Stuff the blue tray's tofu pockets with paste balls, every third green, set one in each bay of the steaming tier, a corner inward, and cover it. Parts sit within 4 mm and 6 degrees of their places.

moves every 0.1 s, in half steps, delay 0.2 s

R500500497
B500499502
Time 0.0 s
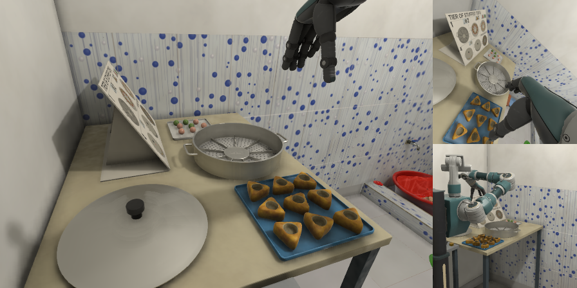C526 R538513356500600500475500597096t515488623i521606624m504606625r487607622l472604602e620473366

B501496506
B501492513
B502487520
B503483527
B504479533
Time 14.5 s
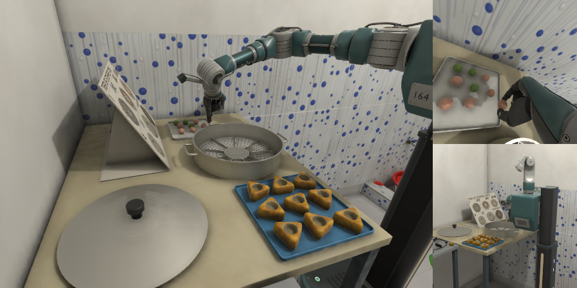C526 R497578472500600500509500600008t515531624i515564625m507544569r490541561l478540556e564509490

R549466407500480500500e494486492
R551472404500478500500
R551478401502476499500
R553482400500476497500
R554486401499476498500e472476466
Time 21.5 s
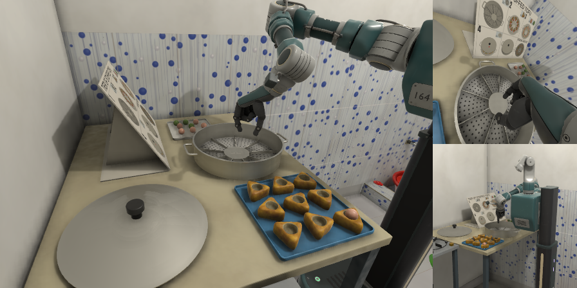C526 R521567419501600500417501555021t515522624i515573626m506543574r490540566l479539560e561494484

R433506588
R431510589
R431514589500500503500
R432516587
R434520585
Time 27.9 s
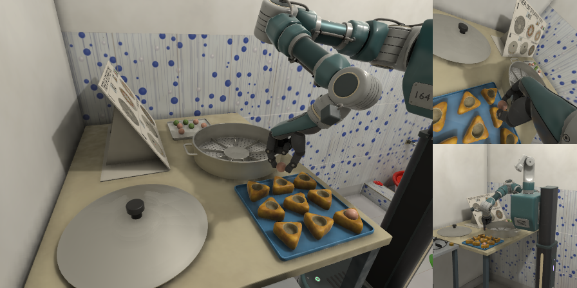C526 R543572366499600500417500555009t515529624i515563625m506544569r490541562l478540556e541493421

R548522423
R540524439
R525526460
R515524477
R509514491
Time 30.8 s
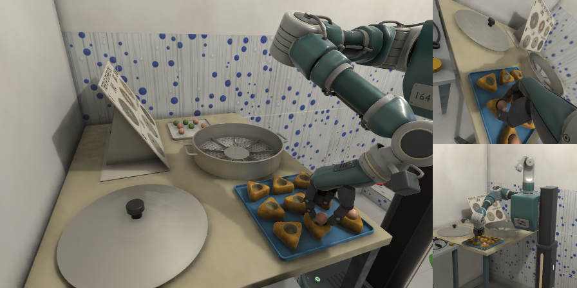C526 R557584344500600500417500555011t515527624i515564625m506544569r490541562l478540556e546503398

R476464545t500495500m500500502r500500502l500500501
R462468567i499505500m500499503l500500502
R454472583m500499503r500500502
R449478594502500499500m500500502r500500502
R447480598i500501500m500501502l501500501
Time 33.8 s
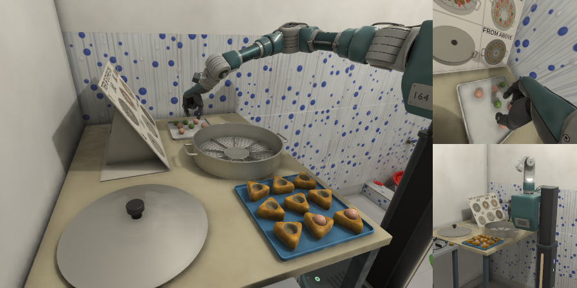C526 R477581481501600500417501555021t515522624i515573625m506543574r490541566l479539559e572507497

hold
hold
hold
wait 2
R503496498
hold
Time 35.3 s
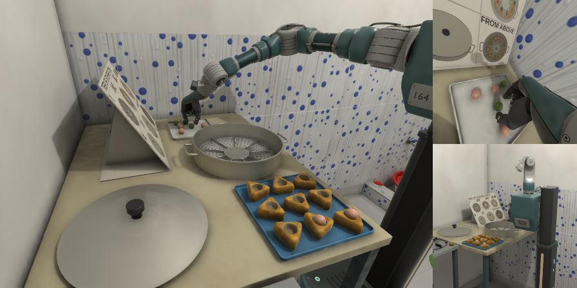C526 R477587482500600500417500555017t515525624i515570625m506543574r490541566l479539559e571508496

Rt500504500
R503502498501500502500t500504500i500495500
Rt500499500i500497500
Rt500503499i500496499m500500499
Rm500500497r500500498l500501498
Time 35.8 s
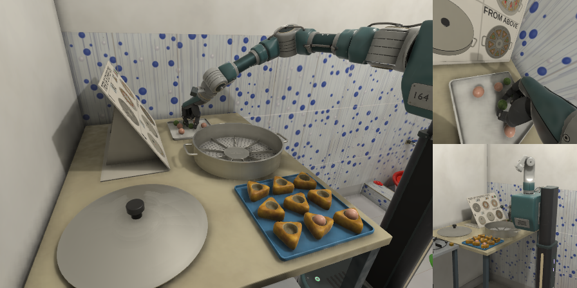C526 R477591482500600500417500555010t515529625i515566626m506543574r490541566l479539559e570508495

Rt501506499i501496499r500500497
Rm500500497l500500497
Rm500500497r499500497l500500498
Rt500504499i500496499l500500498
Rr500501498
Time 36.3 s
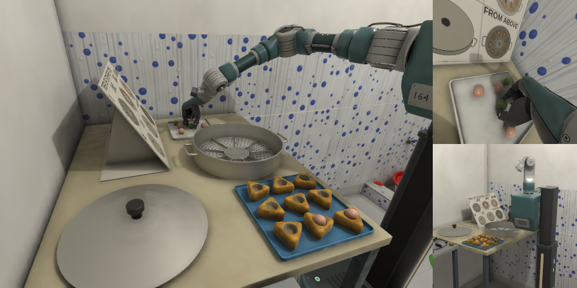C526 R477591482500600500417500555009t515530624i516565625m506543571r491540563l479540557e570508495

R502496499
R503486498
R505474496
R509462489
R514452478
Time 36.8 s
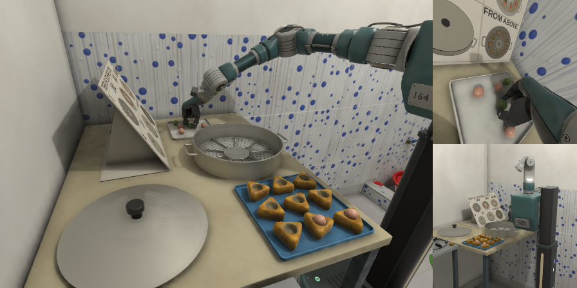C526 R477590481500600500417500555008t515530624i515564625m507543569r490541561l478540555e571508496

R520448456
R529452437
R536456420
R542460408
R544468401
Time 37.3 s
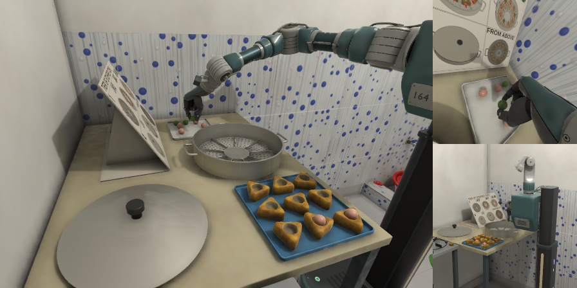C526 R481578471499600500417499555008t515530624i515564625m507543569r490541561l478540555e573506498

R546474400e475486479
R546478400e472480476
R546480397
R546484397
R546486397
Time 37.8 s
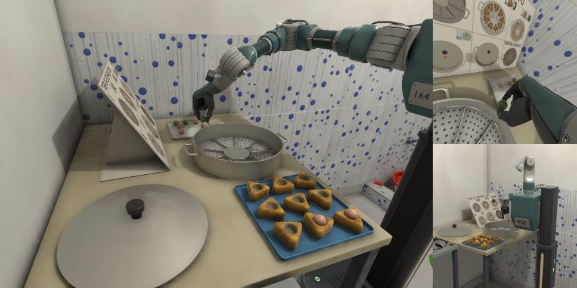C526 R493571446499600500417499555008t515531624i515564625m507543569r490541561l478540555e567502492

R547488399
R547490399
R546492397e452482434
R546494397
R546496397
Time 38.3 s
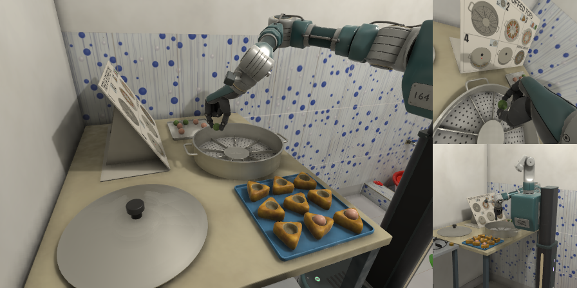C526 R505568419499600500417499555008t515531624i515564625m507543569r490541561l478540555e555499478

R546498397
R546498397
R546500397
R547504399
R546504397e476500396
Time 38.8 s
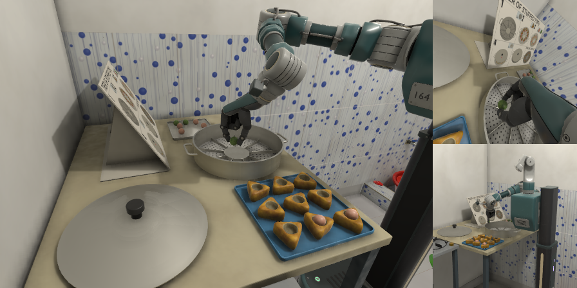C526 R516567392500600500417500555008t515531624i515564625m507543569r490541561l478540555e544497455

R546506397
R545508398
R546514400e499492387
R546516400e506492386
R543518402500500500500e511508393
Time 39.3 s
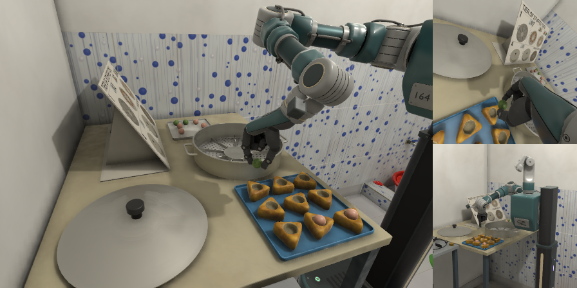C526 R528569365500600500417500555008t515531624i515564625m507543569r490541561l478540555e540497427

R541524411
R535530425
R528532443
R517532465
R510528483
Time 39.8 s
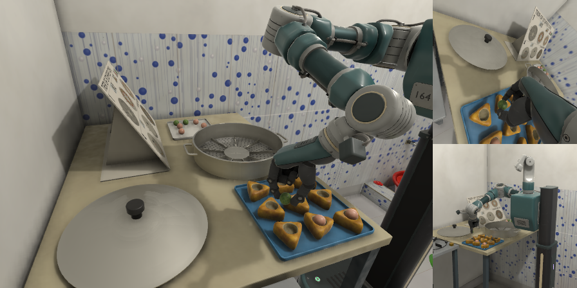C526 R538576342500600500417500555008t515531624i515564625m507543569r490541561l478540555e544502403

R504516495
hold
hold
hold
hold
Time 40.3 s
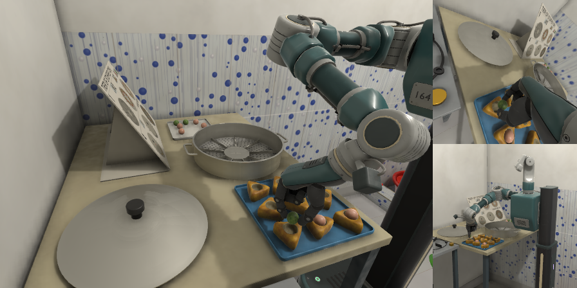C526 R540581339500600500417500555008t515531624i515564625m507543569r490541561l478540555e544505401

hold
R503500500
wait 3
R503512498
R505524496
R505526496
R505518496
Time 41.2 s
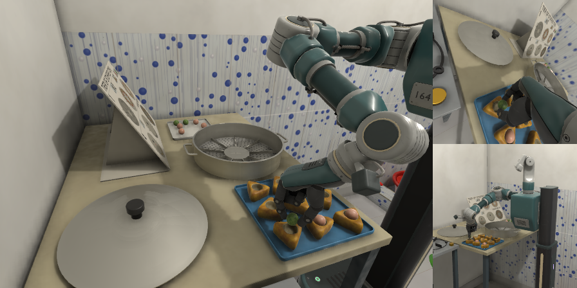C526 R540583339500600500417500555008t515531624i515564625m507543569r490541561l478540555e545506400

R503508498
hold
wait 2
Rt501503499m500500499
Rt501502500i500499500
Rt500499500i500501500m500500501
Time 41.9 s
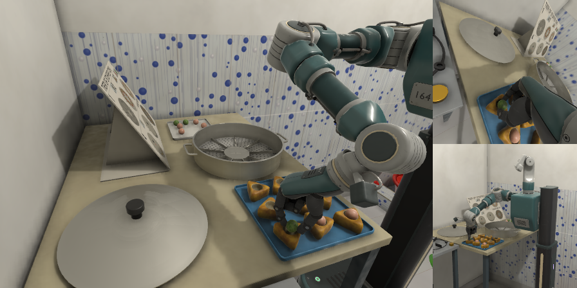C526 R540586338500600500417500555008t515530624i515564625m507543569r490541561l478540555e545508400

R503496500m500500501
R503492500t500498500i500502500
R502480499t500498500i500502500
R500470503t500497500i500504500
R489464523t500494500i500506500m500500502r500500502l500500502
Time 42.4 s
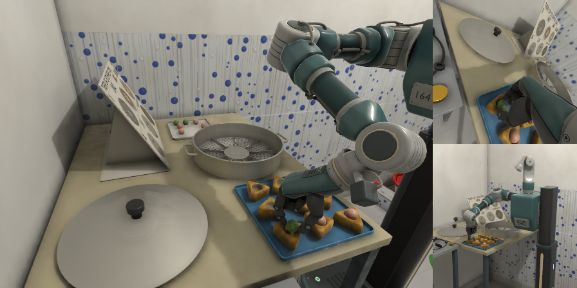C526 R540585338500600500417500555011t515528624i515565625m507543569r490541561l478540555e545506400

R477464546t500494500r500499503
R463468569m500500502r500499504
R455472585m500500503l500500502
R451476595i500501500r500500502
R449478599
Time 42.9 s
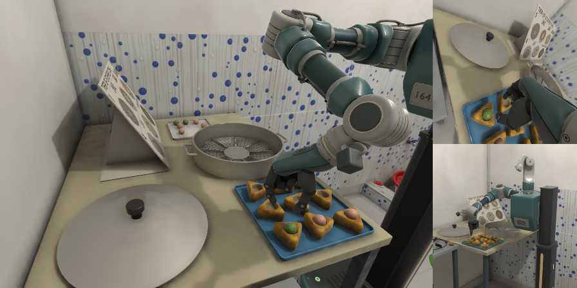C526 R534576349500600500417500555020t515522624i515571625m507543571r491540564l478540557e541500415

R447482598r500500501l501500501
R447484598m500500501
R449486599
R449488599
R449490599
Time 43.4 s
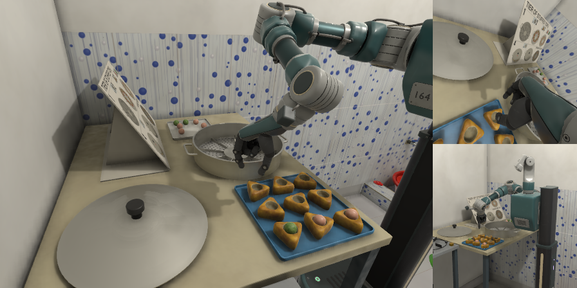C526 R519571375500600499417500555021t515522624i515572625m507543574r491540566l479540559e541495443

R446492599
R446494599l500499501
R447494600
R449496599
R447498600e538506569
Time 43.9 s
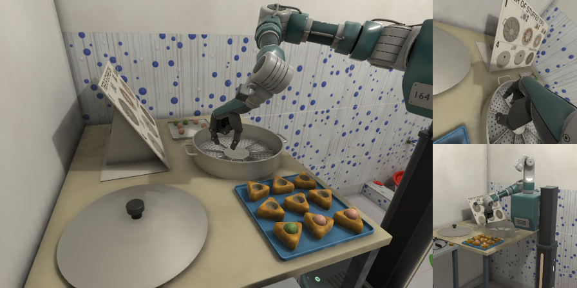C526 R504569402500600500417500555021t515521624i515572625m507543574r491540566l479539559e549495467

R446500599e536506560
R446500599e534506550
R449504599
R449506599
R449510599
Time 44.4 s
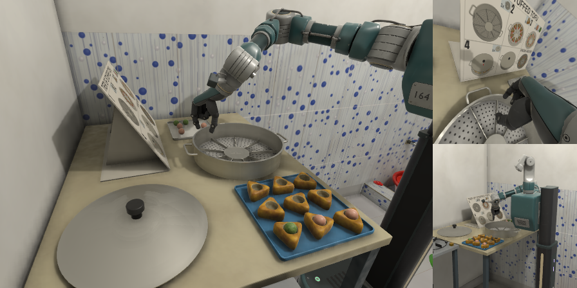C526 R490569429500600500417500555021t515521624i515572625m507543574r491540566l479539560e558497482

R447516598
R447522598
R449528594
R458540582
R465548565e491514491
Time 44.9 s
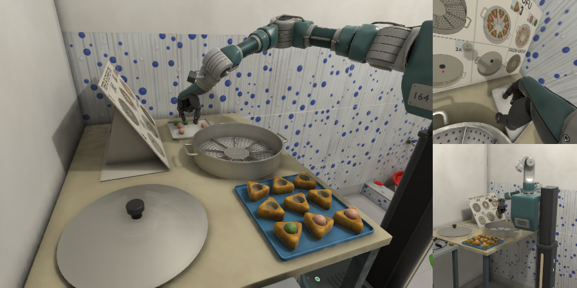C526 R475574455501600500417500555021t515521624i515572625m507543574r491540566l479539560e563502488

R479546540
R492538516
R500522503
R502506499
hold
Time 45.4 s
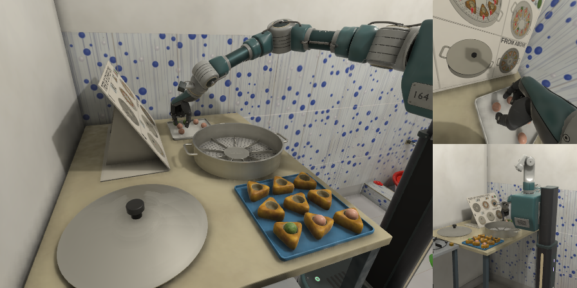C526 R468585467500600500417500555021t515521624i515572625m507543574r491540566l479539560e561505486

hold
hold
hold
R505498496
hold
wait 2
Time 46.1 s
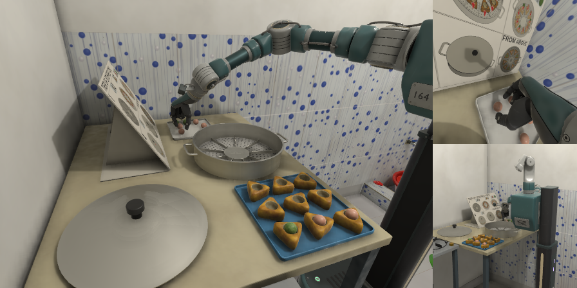C526 R468586467500600500417500555021t515521624i515572625m507543574r491540566l479539560e561505486

R502512499t500505500i500496500
R502524499
R502526499i500496500e494520495
R503518498t500504500i500496500e496520498
R504508499t500503500i500496500
Rt500504500i500496500
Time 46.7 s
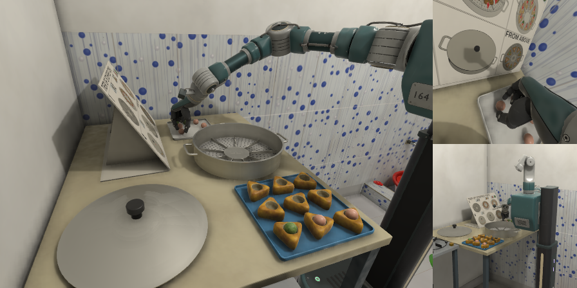C526 R468590467500600500417500555015t515526624i515569625m507543574r491540566l479539560e560508485

Rt500504500i500496500
Rt500502499i500498499
Rt500503499i500496499m500500497r500500498l500501498
Rt500505499i500495499r500500497l501500497
Rm500500497
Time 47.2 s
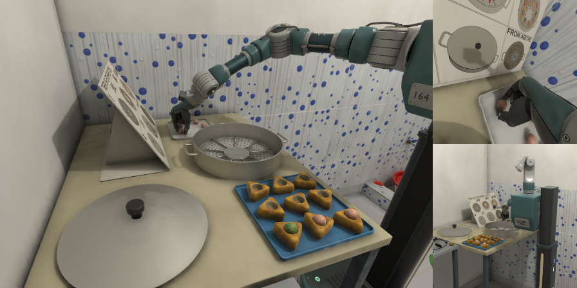C526 R468591467500600500417500555011t515529624i515566625m507543574r491540566l479539560e560508485

Rm500500497r499500497l500500498
Rl500501498
Rm500500498r500501498
R502496499
R502488499
R503474498
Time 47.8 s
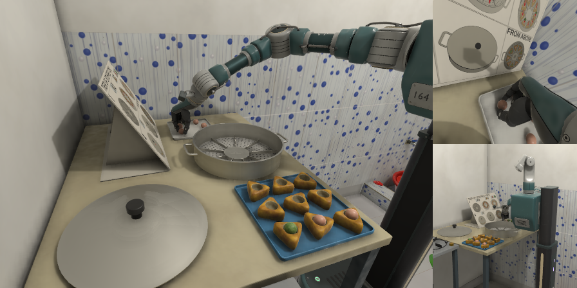C526 R468591467500600500417500555009t515530624i515565625m507544569r490541561l479540555e560508485

R506458498
R510446493
R524442478
R541442461
R558450443
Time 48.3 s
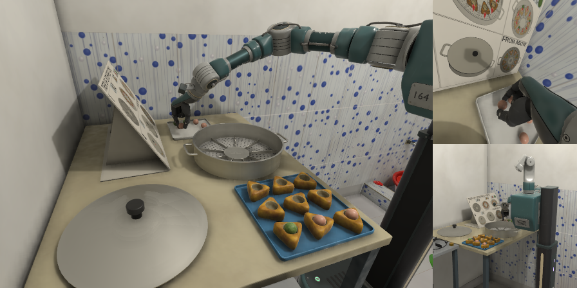C526 R469582466500600500417500555009t515530624i515564625m507544569r491541561l479540555e563505488

R571458431
R578468424
R578478421t499504499i501495499m499500499
R578484421e498490497
R580486420e491490491
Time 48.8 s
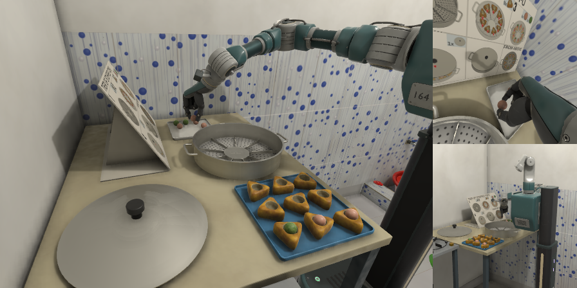C526 R486571450499600500417499555009t515530624i515564625m507543569r491541561l479540555e567503492

R580490420e485488483
R582496418
R581496421
R583498420
R582502418
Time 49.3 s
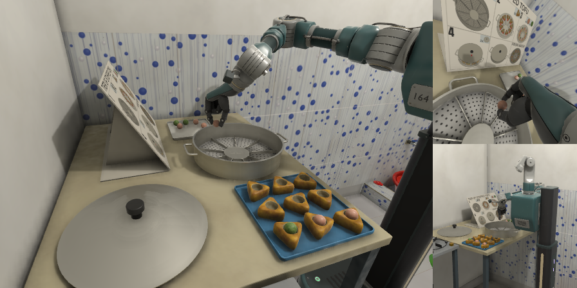C526 R506568429499600500417499555009t515530624i516564625m506544568r491541561l479540555e563500488

R580502420
R580504420
R580504420
R581506421
R580508422e455494404
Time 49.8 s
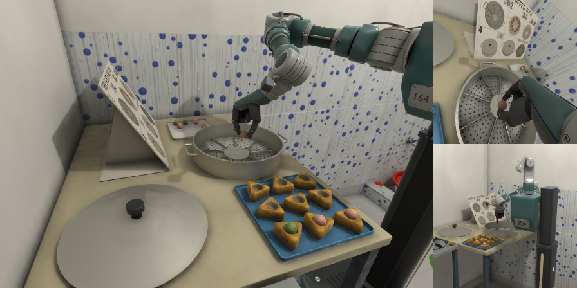C526 R527569409499600500417499555009t514530624i516564625m506544568r491541561l479540555e552499472

R580510422e459480389
R580510420t501505499i500496499e467468376
R578514421e478458368
R577514422e490466364
R575516426e500478367
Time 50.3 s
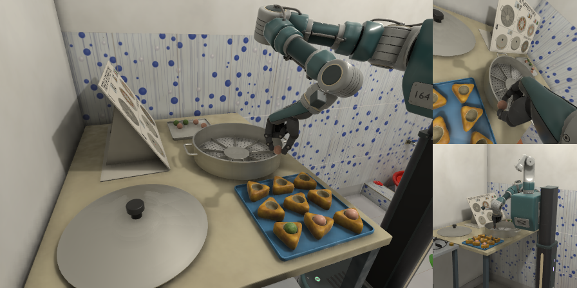C526 R548571388500600500417500555009t515530624i515564625m506544568r491541561l479540555e542493441

R571522431e508490375
R559524442e512506397
R549524452500500500500
R532524469
R520522483
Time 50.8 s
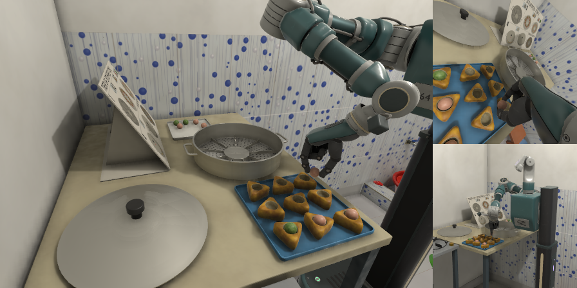C526 R565577370500600500417500555008t515530624i515564625m506543568r491541561l479540555e543492411

R510514493
hold
hold
hold
hold
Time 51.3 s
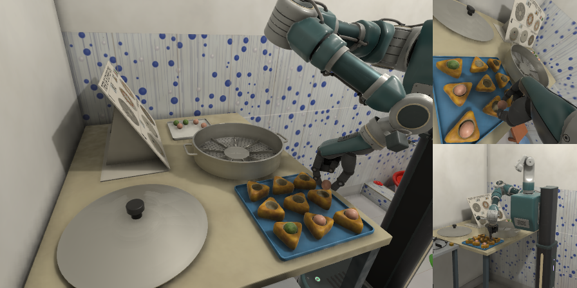C526 R569581367500600500417500555008t515530624i515564625m506543568r491541561l479540555e544495407

R502512496
R501524494499500498500
R502526496
R502516499
R502508499
hold
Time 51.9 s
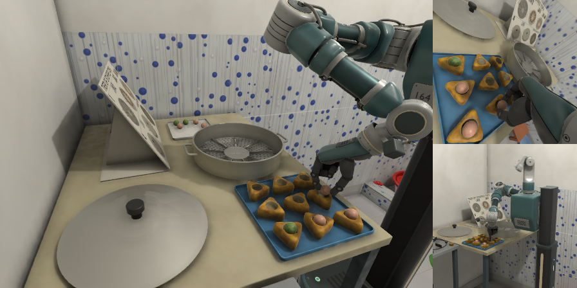C526 R569585367501600499417501555008t515530624i515564625m506543568r491541561l479540555e543498406

hold
hold
Rt500504499i501497499
R503498498t500501500i500499500
R504496499t500499500i500501500
R502492499
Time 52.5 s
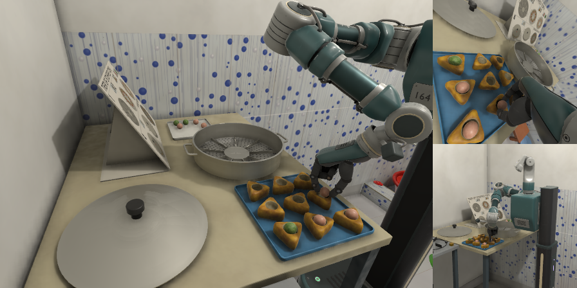C526 R568586366501600499417501555008t515530624i515564625m506543568r491541561l479540555e543498406

R502482499t500498500i500502500
R500472503t500497500i500503500
R490466520t500495500i500505500m500500501r500500501
R477464539t500494500i499506500m500500502r500500502l500500502
R462468560m500499503r500499503l500499502
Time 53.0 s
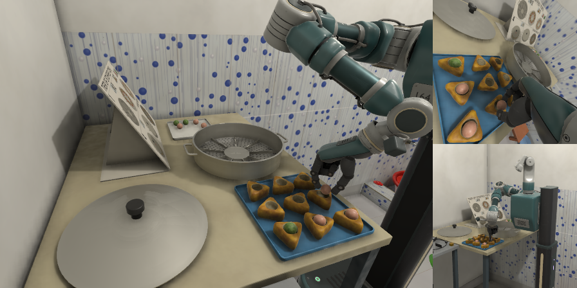C526 R568581367501600499417501555013t515527625i515567625m506543568r491541561l479540555e543494409

R453472574i500503500m500499503r500499503l500499503
R446474586i500501500m500500503l500500502
R443478588r499500502l500500502
R443482588m500501502
R443484588m500501502e532484632
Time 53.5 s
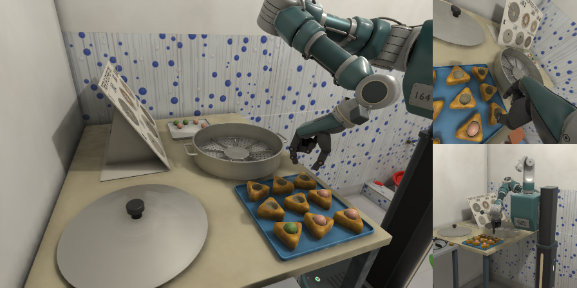C526 R556573385501600499417501555021t515522625i515572626m506543572r491540565l479539558e543486438

R443486591e543494634
R443488591e551524638
R441490590e560550640
R440492591e569558628
R440494591e576560615
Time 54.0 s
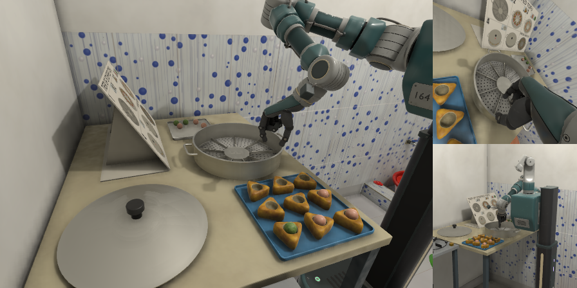C526 R540570410501600499417501555021t515522625i515572626m506544574r490540566l478539559e555489474

R443496591e580558600
R443498591e578552580
R440498591
R440500591
R440500591
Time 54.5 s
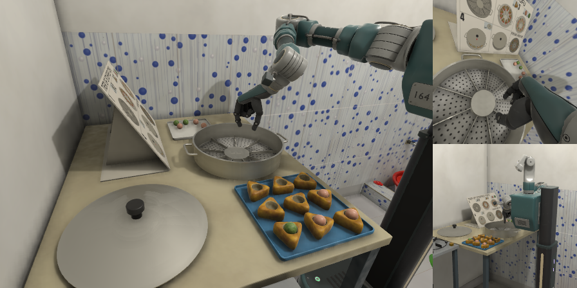C526 R523569434501600500417501555021t515522625i515572626m506544574r490540566l478539559e574503498

R441504590
R441508590
R441512590
R441516590
R441522590
